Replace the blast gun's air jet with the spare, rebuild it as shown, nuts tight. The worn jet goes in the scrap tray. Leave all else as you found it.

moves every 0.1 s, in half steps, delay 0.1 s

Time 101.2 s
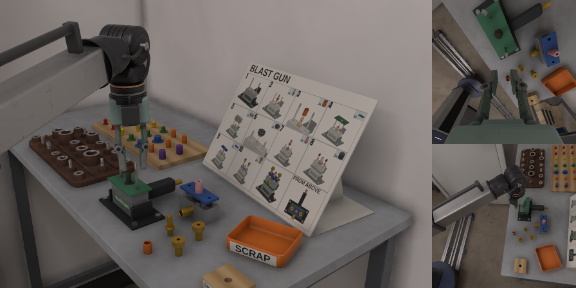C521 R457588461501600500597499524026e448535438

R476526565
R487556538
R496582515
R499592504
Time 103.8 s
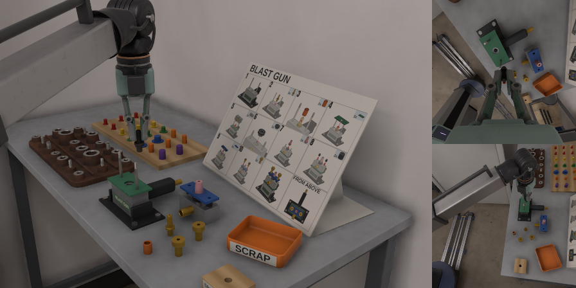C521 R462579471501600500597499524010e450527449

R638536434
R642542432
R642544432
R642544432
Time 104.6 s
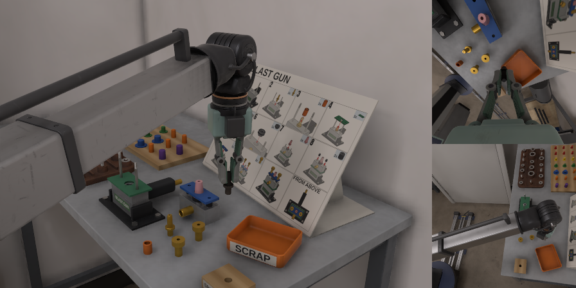C521 R508593448500600500597500524010e491538429

R587560458
R551558476
R524546488
R508532496
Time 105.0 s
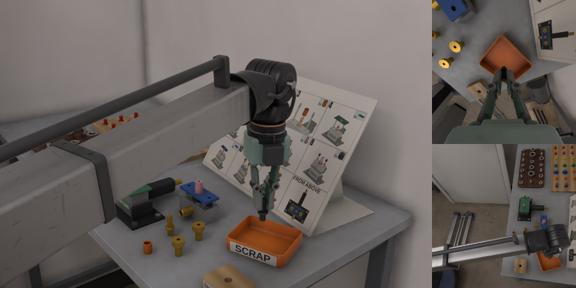C521 R522603441500600500597500524010e506547422

R501520498
hold
hold
hold
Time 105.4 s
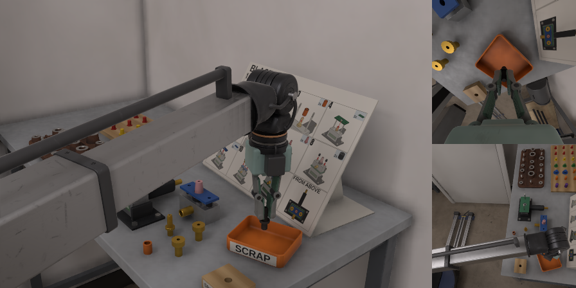C521 R523606441500600500597500524010e507551421

R500508500
R500520500
R500538500
R500548500
R500544500
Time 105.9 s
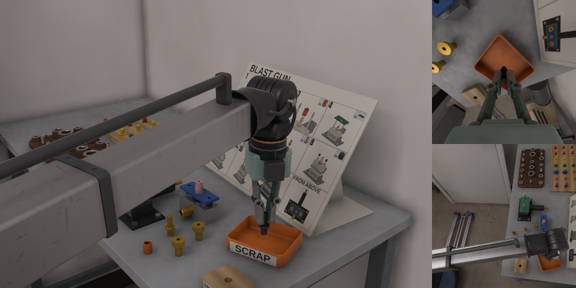C521 R523610441500600500597500524010e507554421

R500534500
hold
hold
hold
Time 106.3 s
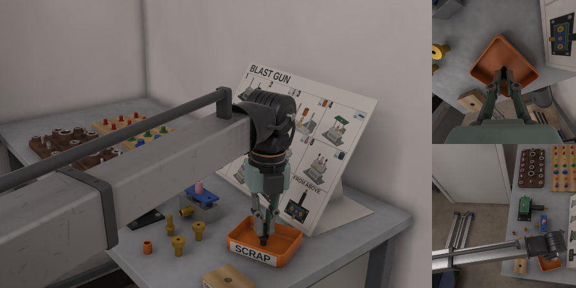C521 R523615441500600500597500524010e507559421

R500502500500500500516
hold
hold
hold
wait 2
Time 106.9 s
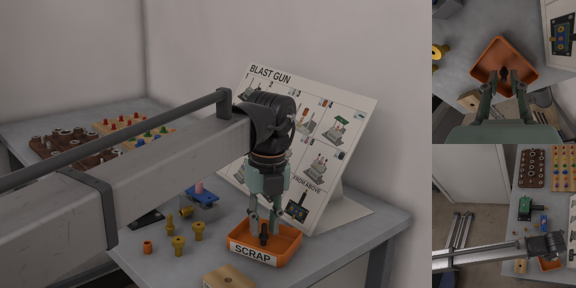C521 R523616441500600500597500524026e507559421

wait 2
R500484500
R499468502
R493448502
R479440504
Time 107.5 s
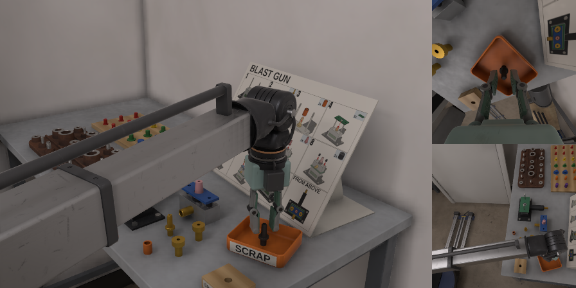C521 R523612441500600500597500524026e507558421

R444444510
R407454517
R369464526
R347476530
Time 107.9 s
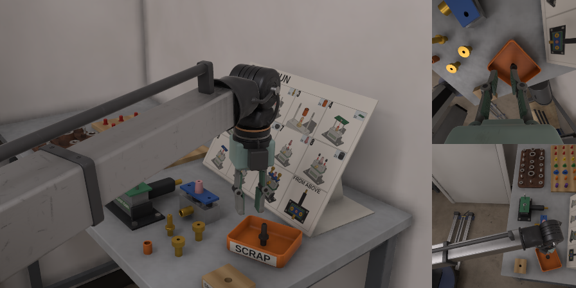C521 R513603443500600500597500524026e500549423

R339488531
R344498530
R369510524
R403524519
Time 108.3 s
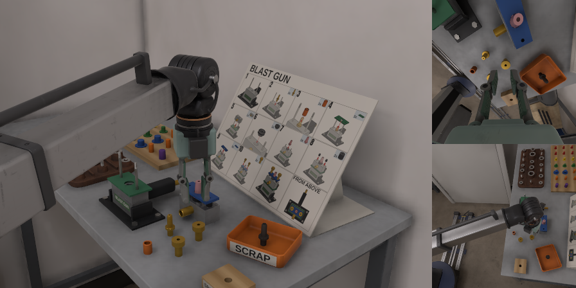C521 R486601448501600500597499524026e477547426

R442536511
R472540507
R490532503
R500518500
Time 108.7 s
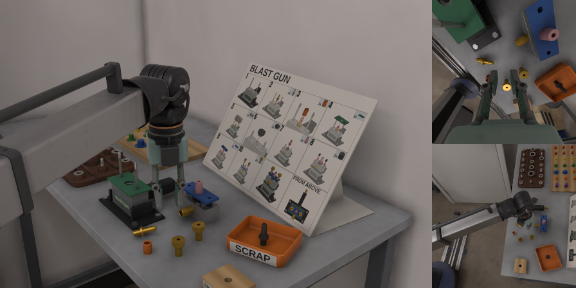C521 R476607450501600500597499524026e465551428

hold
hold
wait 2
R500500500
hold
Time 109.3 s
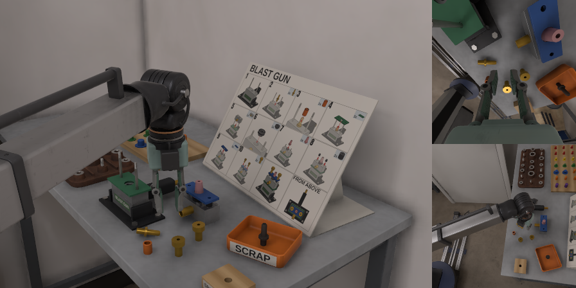C521 R477608450500600500597500524026e465553428

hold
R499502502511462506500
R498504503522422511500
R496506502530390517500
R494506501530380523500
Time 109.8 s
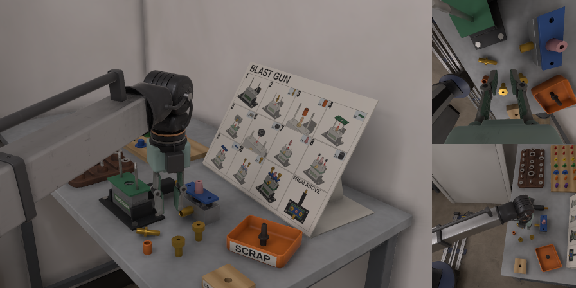C521 R476609450496600506588501547026e466554426

R494506501527378528500
R496506499521378531500
R494506501513378535500
R494506498509384534500
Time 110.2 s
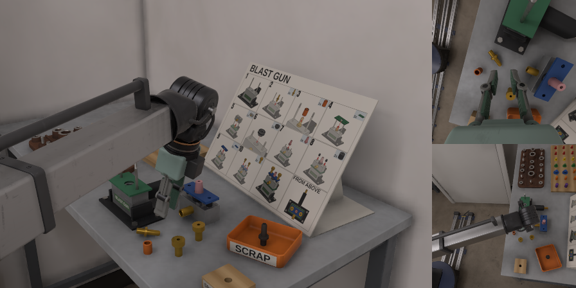C521 R475610451473596510537500593026e476556423

R496510499505414526500
R494514498502452517500
R496514499
R498512499499496502500
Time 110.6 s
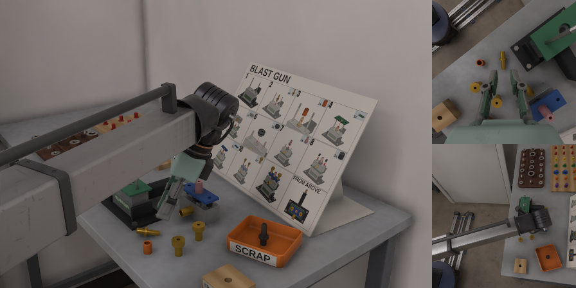C521 R474611450458591497491500600026e485560431

R500506500
hold
hold
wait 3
R493514500500504500500
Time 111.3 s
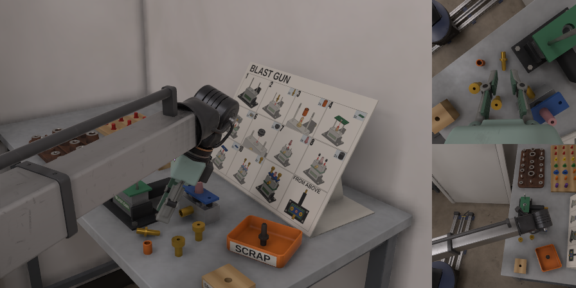C521 R474613450458591496490500600026e485562431

R487528498500510500500
R480544497500510500500
R478548496500510500500
R481540498
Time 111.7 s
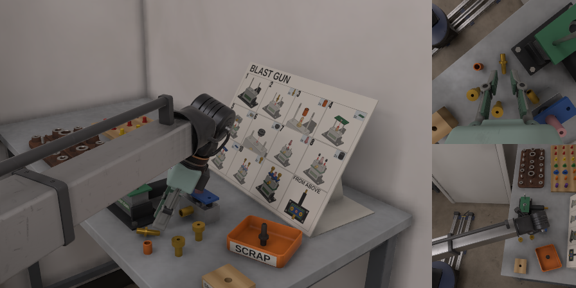C521 R472617450458591498495500600026e484565430

R486528499
R493516500
hold
hold
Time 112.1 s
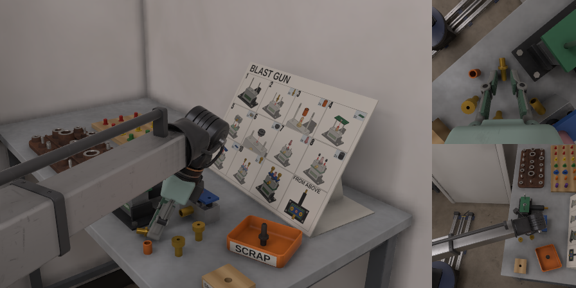C521 R470622450458591499497500600026e481570429

R500500500500500500474
hold
hold
hold
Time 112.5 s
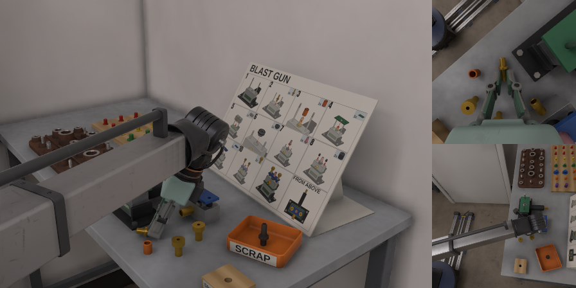C521 R470622450458591499497500600010e481570429

hold
hold
R500492500
R500482500
R500470500
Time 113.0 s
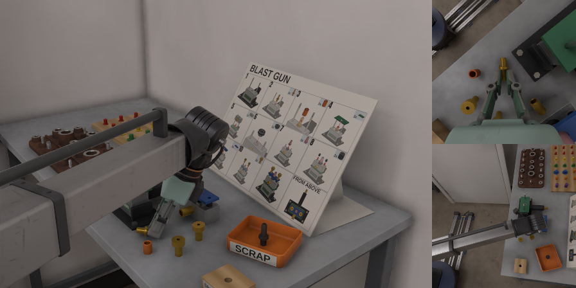C521 R470622450458591499497500600010e481570429

R500466500
R500474500
hold
hold
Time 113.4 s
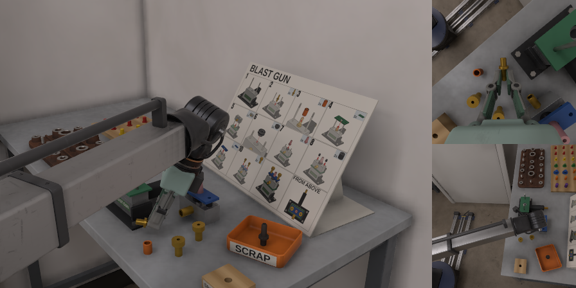C521 R470617450458591499497500600010e481566429

hold
hold
R500488500
R501480498499500494500
R503474500503500467500
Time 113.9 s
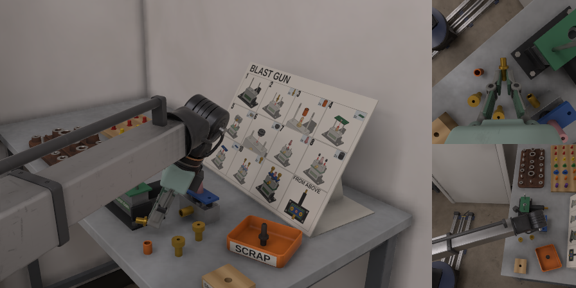C521 R470616450458591499497500600010e481565429

R504480498502500434500
R501486498503500404500
R500488497503500387500
R498490499503498380500
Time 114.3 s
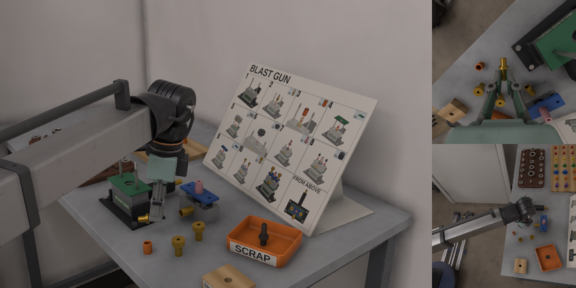C521 R470613450485599499497500600010e467558428

R497488498505498378500
R494490498506498376500
R493488500506498376500
R491490498506498376500
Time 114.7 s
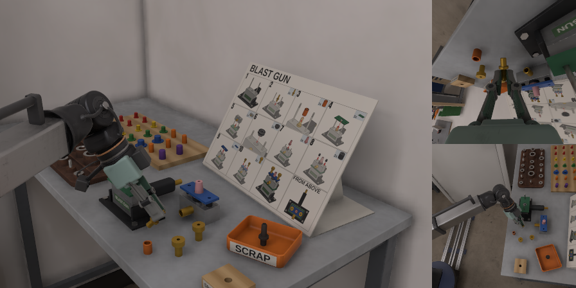C521 R470612449558581501497500600010e433563425

R489494502505498381500
R489510502503498410500
R490526503504498442500
R496534502
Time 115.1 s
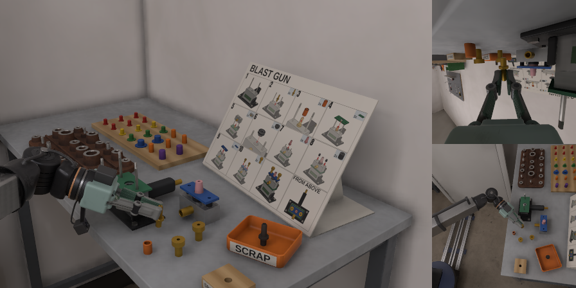C521 R469612449594533503496500600010e411587423

R500534500500500490500
R500526500500500497500
R500520500
hold
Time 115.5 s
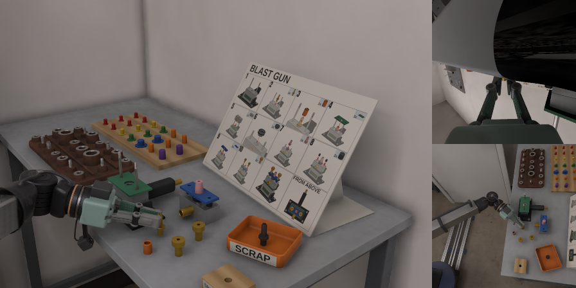C521 R469617449597526504496500600010e409597423

hold
hold
R500504500500500500517
hold
hold
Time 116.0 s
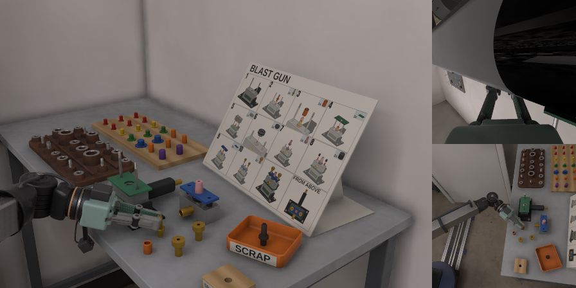C521 R468617449597525504496500600011e408599423

hold
R491498498
R477494500
R463490499
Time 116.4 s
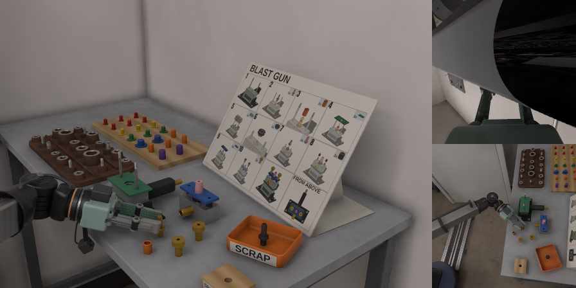C521 R468618449597525504496500600027e408599423

R456488499
R464490498
R477494497
hold
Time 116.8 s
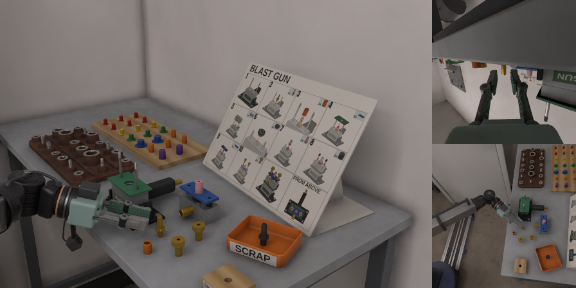C521 R462616449597525504496500600027e403597422

hold
hold
R500488500
R500472500
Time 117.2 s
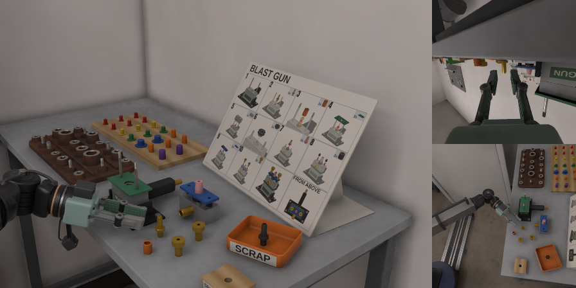C521 R461616448597525504496500600027e402597422

R500444500
R500426500500502503500
R501426498501516516500
R504440498503532532500
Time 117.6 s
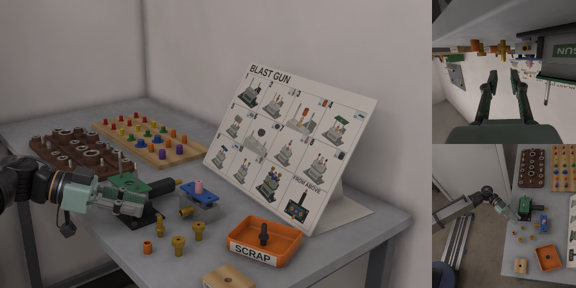C521 R461607448596526503497500600027e402591422

R511464498507554553500
R518480496514572568500
R525492497522582577500
R527498498531586579500
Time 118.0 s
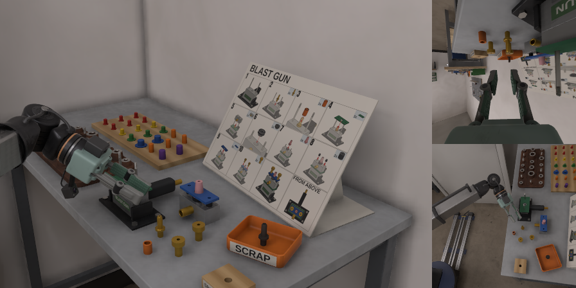C521 R463601448581554478528498596027e409572434

R527500501542586574500
R529502502551588569500
R530506503560588560500
R529512505567588554500
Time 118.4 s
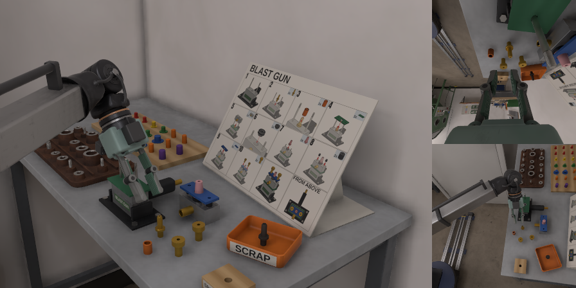C521 R467601448536587466571498571027e435554444

R522520504569584542500
R515528504565574534500
R508534503547552521500
R503536502
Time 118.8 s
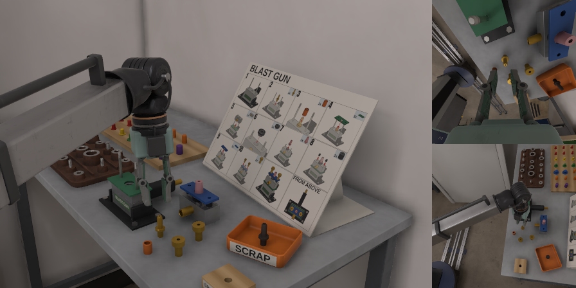C521 R471604449503600493595499531027e457549432

R502530501
hold
R500508500
hold
